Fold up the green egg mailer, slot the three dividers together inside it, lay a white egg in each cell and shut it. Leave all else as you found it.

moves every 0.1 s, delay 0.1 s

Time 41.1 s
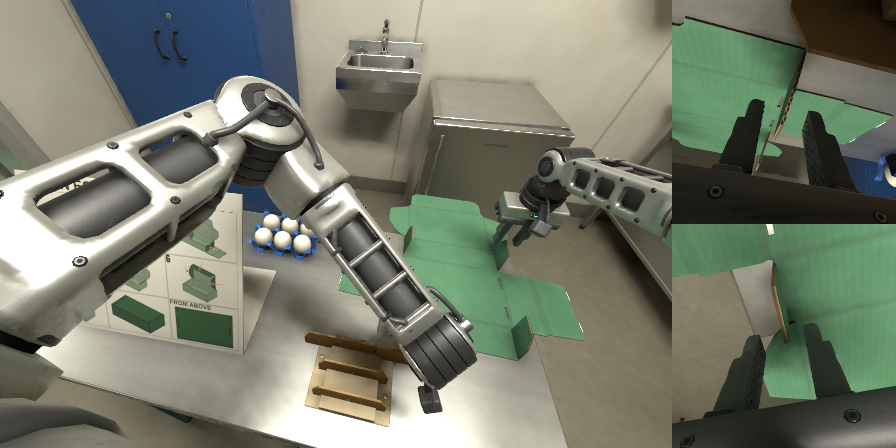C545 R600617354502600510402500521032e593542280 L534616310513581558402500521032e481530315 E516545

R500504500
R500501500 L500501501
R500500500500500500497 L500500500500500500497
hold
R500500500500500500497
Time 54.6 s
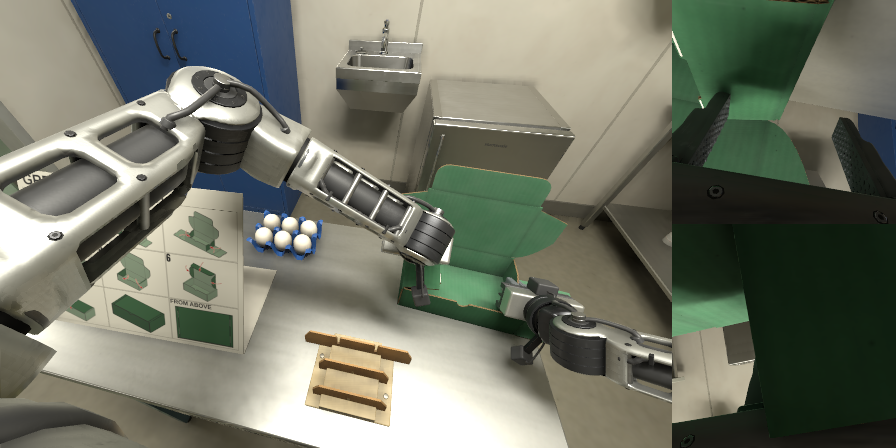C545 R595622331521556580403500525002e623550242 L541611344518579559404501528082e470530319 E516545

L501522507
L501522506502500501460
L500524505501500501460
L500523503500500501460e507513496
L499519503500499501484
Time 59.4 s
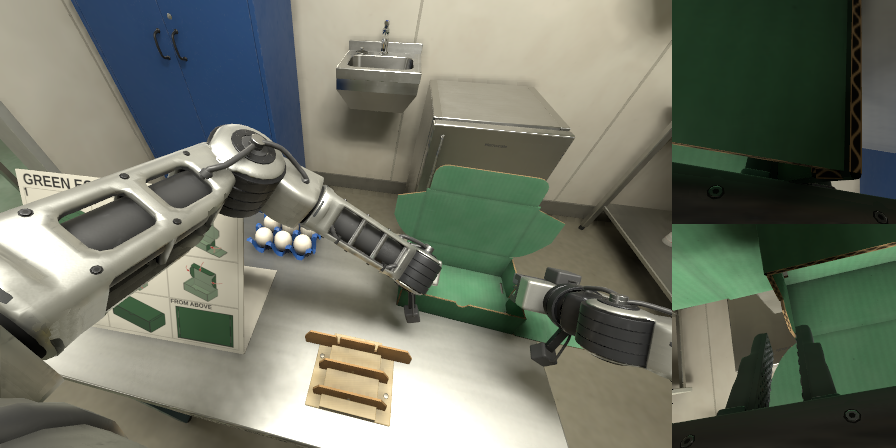C545 R596609324520567571404500527020e627540236 L541626346517576563404499528009e474542317 E516545

R536499489484500504500e506477485 L501507501
R541504489484500505500e504482487 L501506501
R540506488484500505500 L501505501
R536509489486500504500 L501504501
R532513490489500503480 L501503501
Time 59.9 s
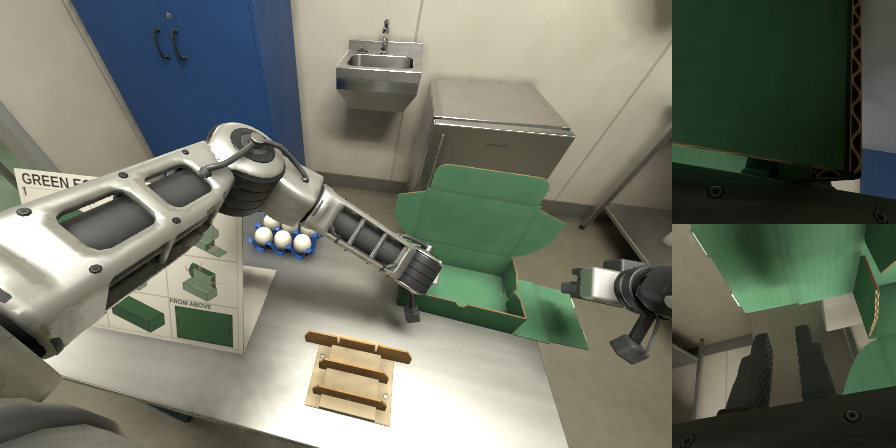C545 R614609318514585551404500527020e629531230 L541626346517576563404499528009e473542317 E516545

R528517491491500503500 L501502501
R525518492493500502500 L500501501
R518517494495500501500 L500500500
R511513495 L500499500
R505506497
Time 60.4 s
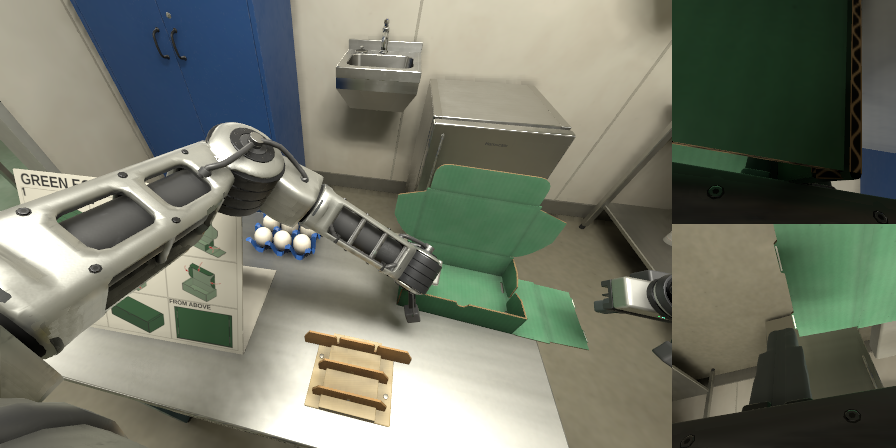C545 R628618313511591539404500527000e629531230 L541625346517576562404499528009e473542316 E516545

R502502499
hold
hold
hold
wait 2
L499500499
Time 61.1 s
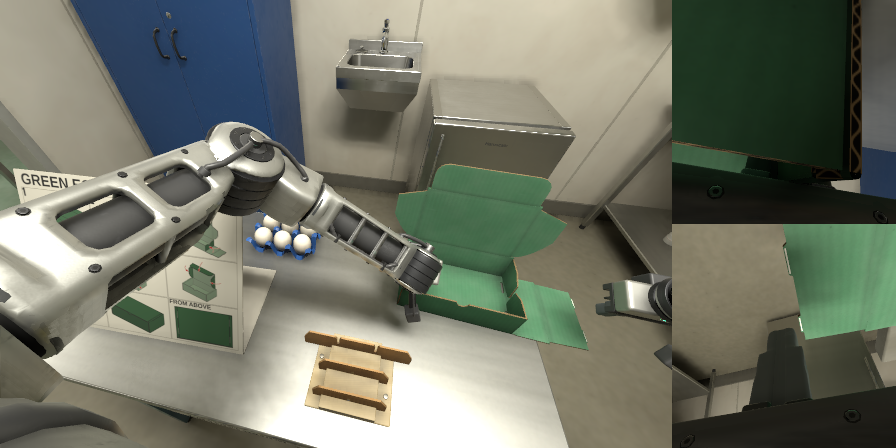C545 R628618313511591539404500527000e629532230 L541625346517576563404499528009e473542316 E516545

hold
hold
hold
R501511500
R501523501
R500532501500501500500e496509516
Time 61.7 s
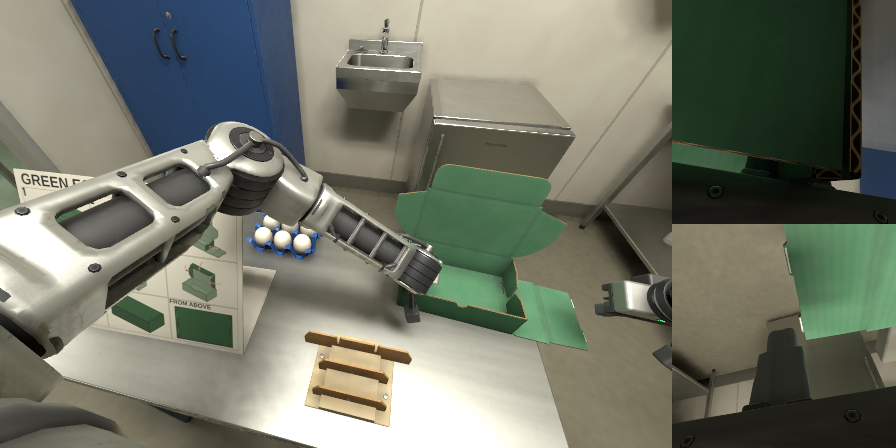C545 R628620313511591539404500527000e629532230 L541625346517576563404499528009e473542317 E516545

R499534502
R497522502
R494507502
R493493502
R493486502
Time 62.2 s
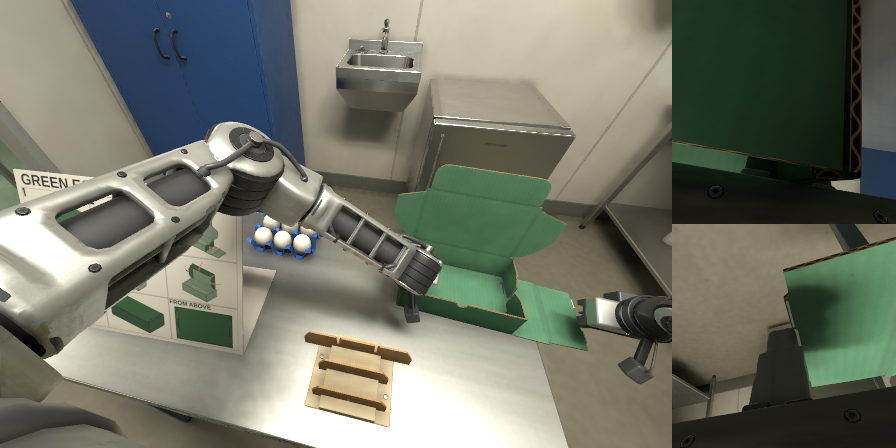C545 R627633314511591539404500528000e627537237 L541625346517576563404499528009e473542316 E516545

R493481502 L501500500500500499500
R491478503
R487477504
R485477505
R481479506
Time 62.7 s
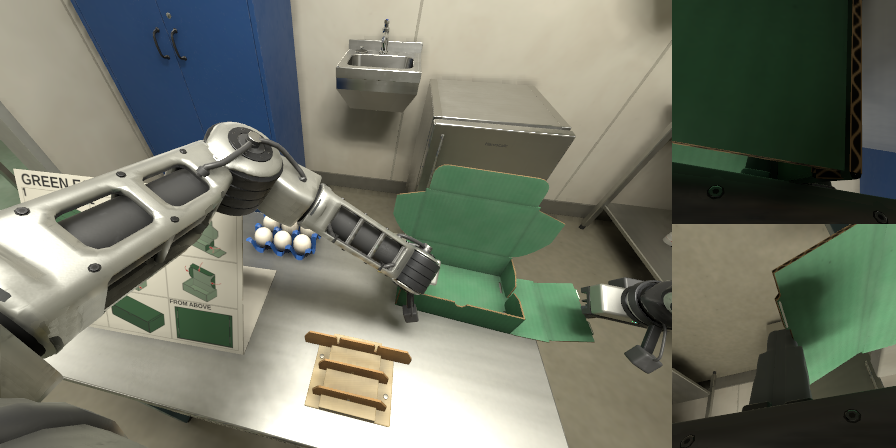C545 R624623315512591539404501528000e628533234 L541626346517576563404499528009e473542317 E516545

R478480507
R475482507e499492507
R474485508
R472488508
R472489508
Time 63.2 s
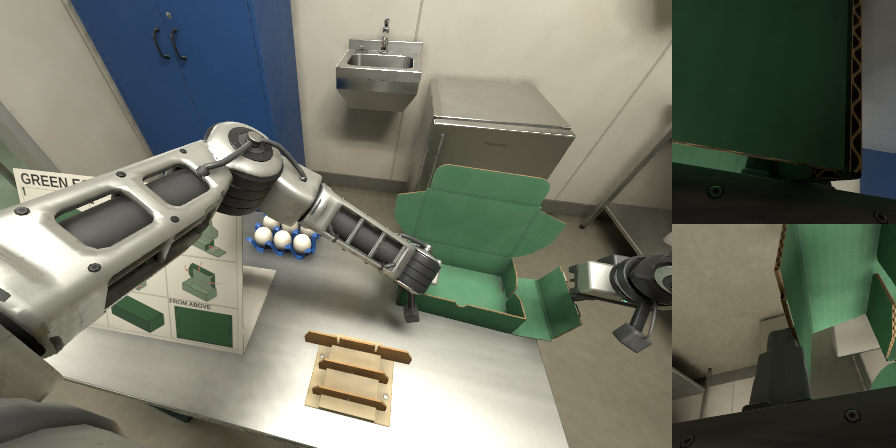C545 R611611319512591539404500528000e627529237 L541625346517576562404499527009e473542317 E516545

R473490508
R475490507500500500540
R478490507500500500540
R482492506501500500540
R487495505503500500540
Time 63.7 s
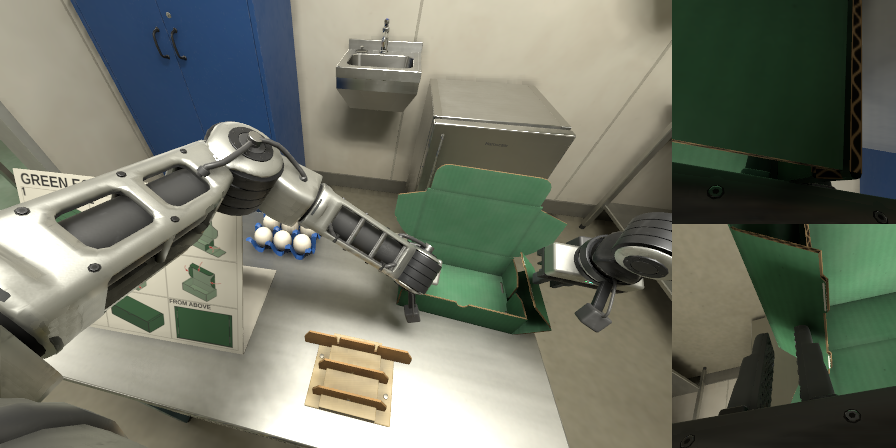C545 R597606323512591539404500528043e625528244 L541625346517576562404500527009e473542317 E516545

R493497505505500499539e499498502 L500500499
R496500504507500498500
R497502504507500498500
R498505504507500498500
R499506506507500498500
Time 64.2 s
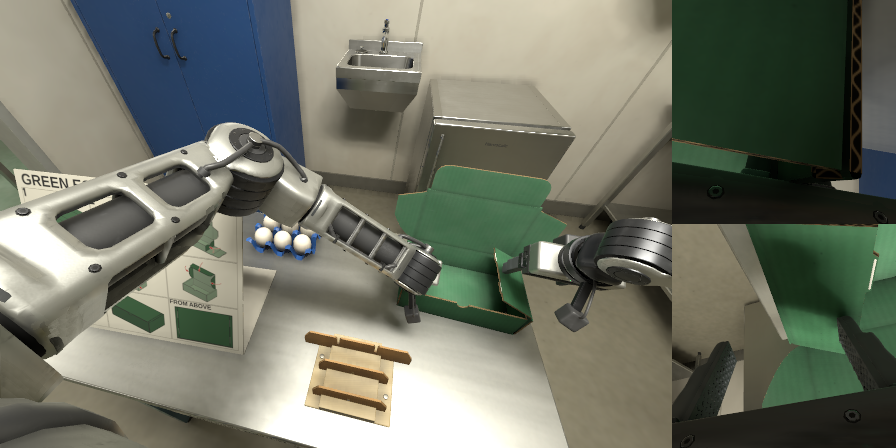C545 R594605325514586549404500528081e625530245 L541625346518576562404500527009e473542317 E516545

R500509506507500498500
R501513507508500498500
R502517507507500498500
R502519506504500498500
R502521505502500498500
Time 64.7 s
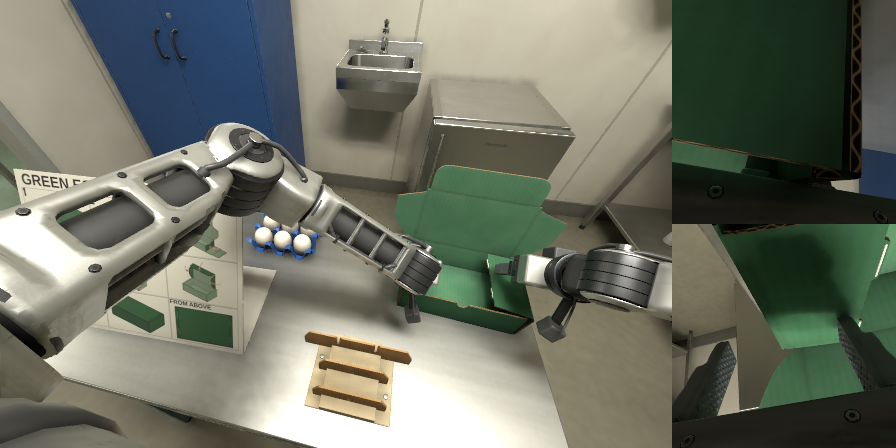C545 R594612328517579559404500527082e624536246 L541625346517576562404500527009e473542317 E516545

R502522504502500498460e495511508
R503522503501501498460e494509510
R503522502500501498463e494510509
R503519501e496511504
R501516500
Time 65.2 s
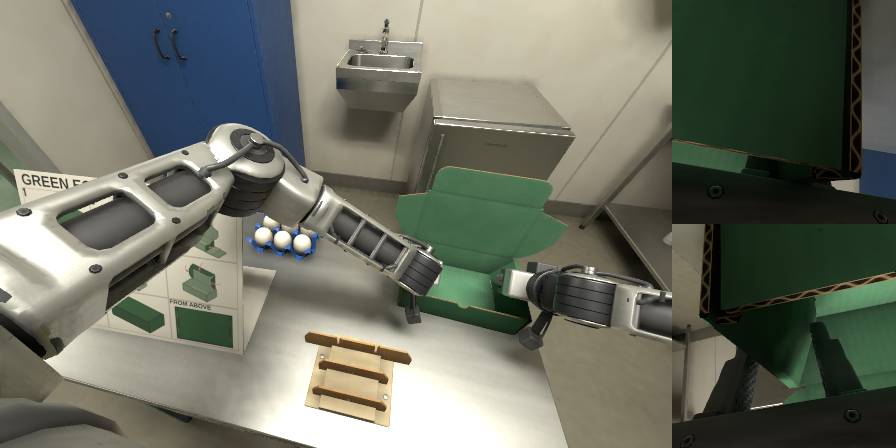C545 R594622330519577561404501528037e622541249 L542626346518576562404500527009e473542316 E516545

R504512498499501499484
hold
hold
hold
R505507497498501498491
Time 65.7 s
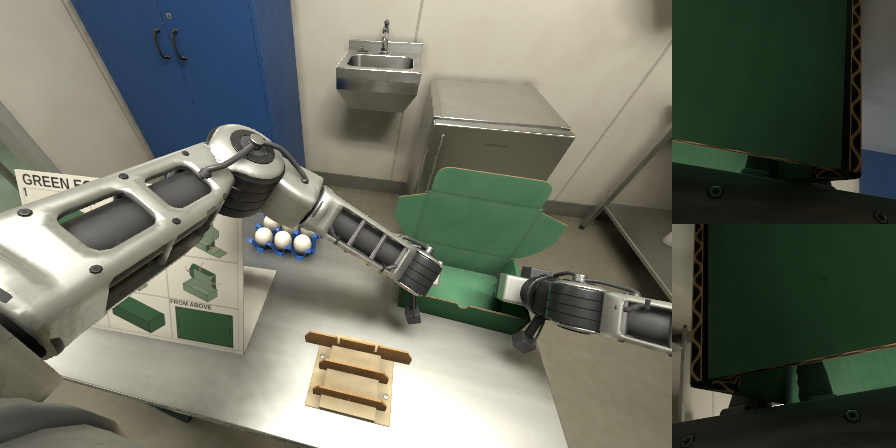C545 R594625331517576563404500527017e621543249 L542626346518576562404500527009e473542316 E516545

hold
hold
hold
R502506498498501499497
hold
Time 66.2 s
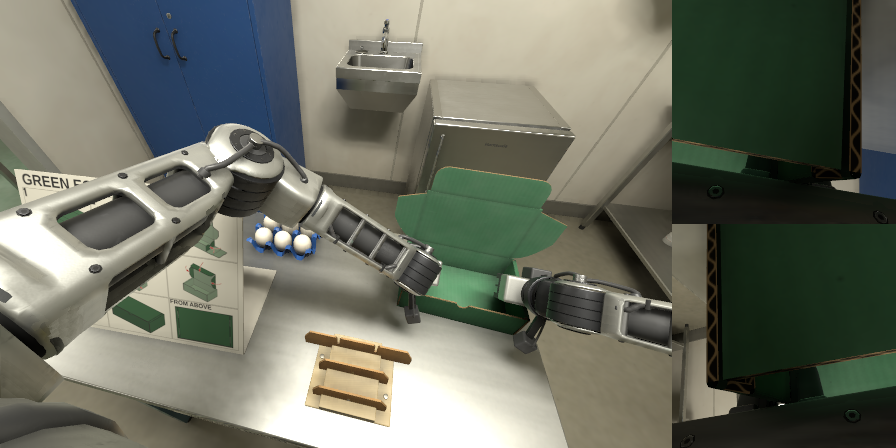C545 R594625331518576562404501527009e621543249 L541626346518576562404500527009e473542317 E516545

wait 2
R502510498
R502513499
R503516499
R503519499
hold
R503518499498501499505
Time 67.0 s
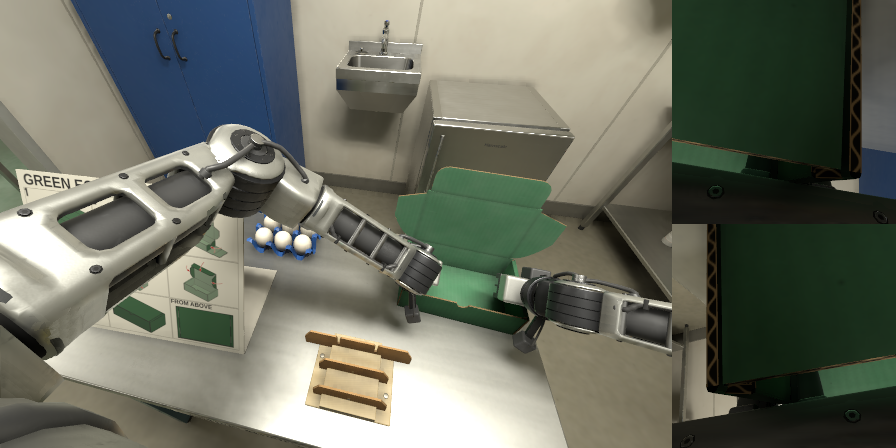C545 R595626331518576563404501527009e621544250 L542626346517576562404499527009e474542317 E516545

hold
hold
hold
hold
hold
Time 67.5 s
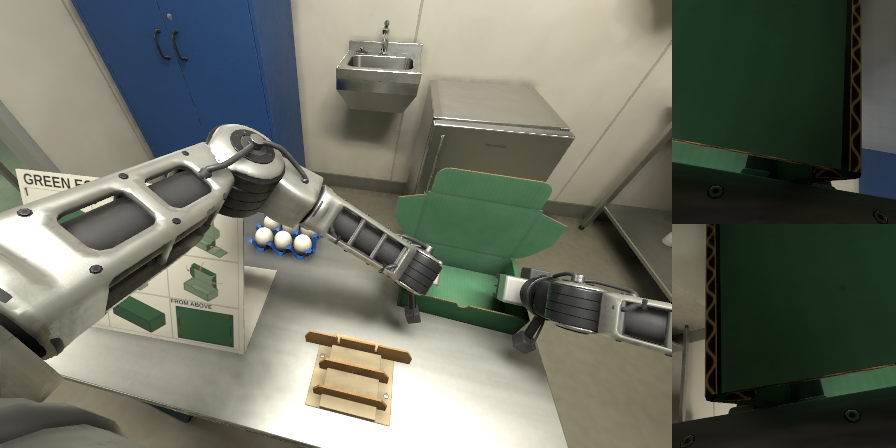C545 R595626331518576562404501527009e621544250 L542626346517576562404500527009e474542317 E516545

R502508499499501500500 L497498499500503500500
R499501497 L494497496500505500500
R493499488500505499500 L490497493500509499500
R487497478499509499500e499503500 L488497491500513499500
R484498473499511499500e498504502 L488499490500514499500
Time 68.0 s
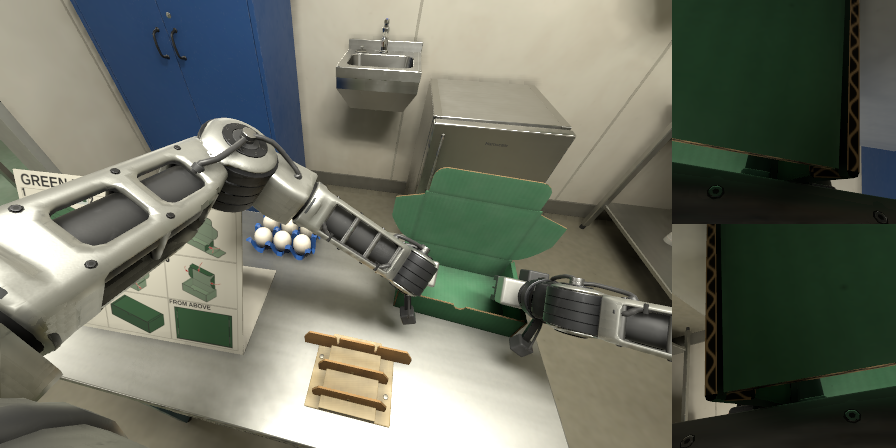C545 R590625327520576561405499531009e621545249 L538624344520576562405499532009e468540318 E516545

R482499471499512499500e496508504 L488501490500513499500e472502506
R479501470499512499500e494511506 L488502490500513499500
R479502471499512499500 L489502491500512499500
R483503477500509500500 L492502492500509499500e483501502
R488503483500506500500 L494502494500506500500e486504501
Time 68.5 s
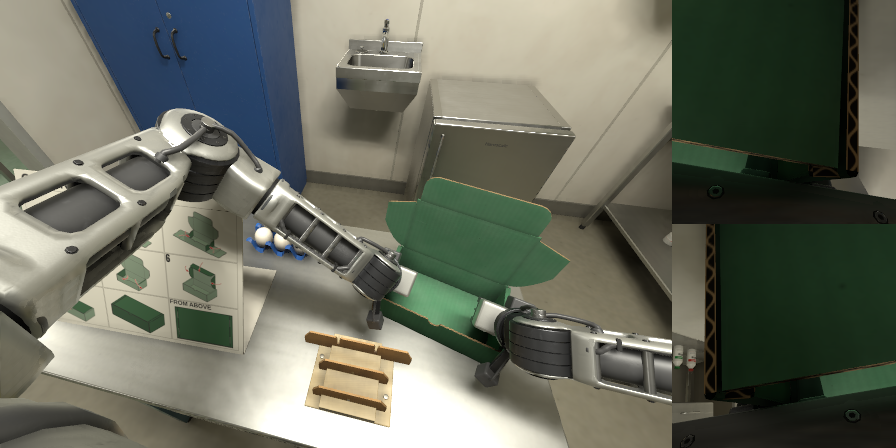C545 R579625311534576555414500551009e618551251 L532625339533576556415499552009e457540321 E516545

R493502491499503500500 Le491505500
hold
hold
hold
R500501500500500500523 L500500501500500499523
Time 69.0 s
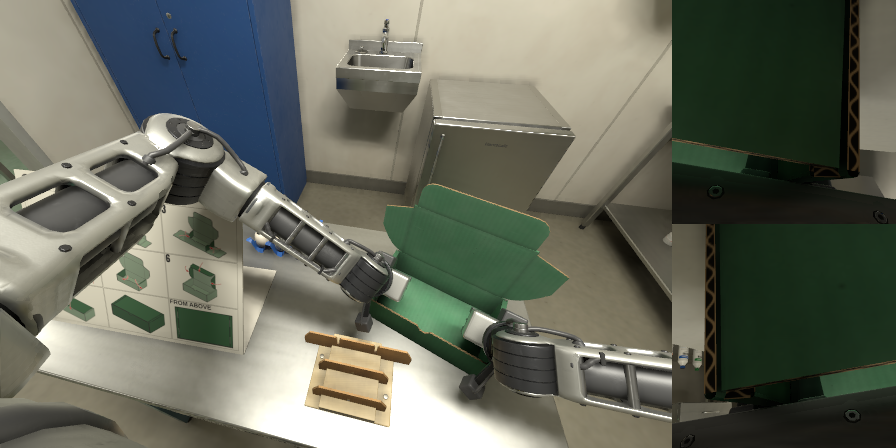C545 R577626308535577554416500555009e617552252 L531626338535576554417500555009e454541321 E516545

hold
hold
hold
R499496499499500500500 L500498499
R498489498498500501500 L499492498499500501500
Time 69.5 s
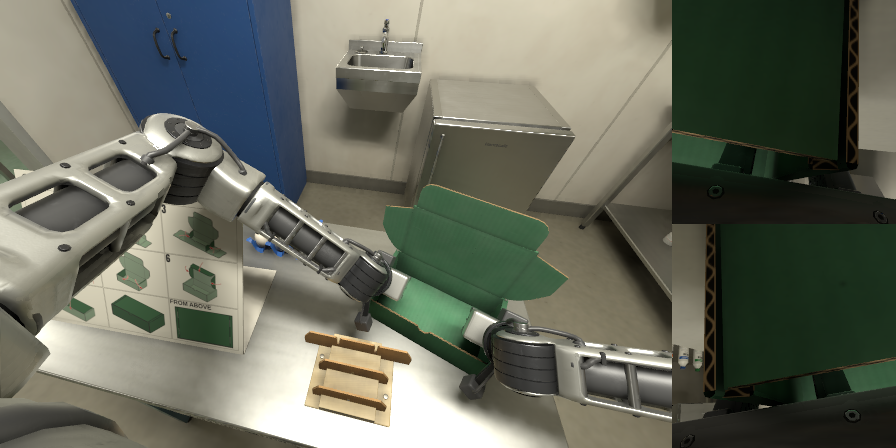C545 R577625308535577553416500555032e617552252 L531625338536576554417500555032e454541321 E516545

R498478497497500502500 L498484497498500502500
R497469494496500503500 L498478496496500502500e498476503
R494468494495498503500 L497475495495500503500
R492474494495494502500e506482498 L495475494496500503500
R490484495495490501500 L493479494496502503494
